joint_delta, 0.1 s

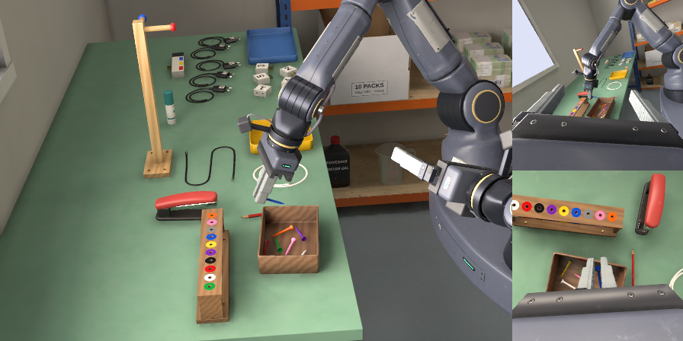R joints -8 32 11 101 126 -43 50, 543 -138 972, 40 -7 -91, -1 -100 7, 10. L joints 12 -2 -21 115 60 96 32, 341 203 1196, 23 -97 -7, -89 -18 -41, 110. Torso joints 510. Camera 790 1141 1789, -16 -85 -50, -97 22 -7

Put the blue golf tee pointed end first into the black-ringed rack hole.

R434490436533391591617497 L500500500500500500501500
